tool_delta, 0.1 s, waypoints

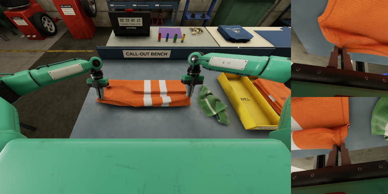R 271 495 348, -1 84 -54, 100 1 0, 8. L -285 518 345, 0 84 -54, 100 0 -1, 8. Base. Head 0 56. Camera 1398, 0 83 56, 100 0 0

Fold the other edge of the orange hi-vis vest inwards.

R527501493499491501499 L513499498500491500498 B500500500 E497498
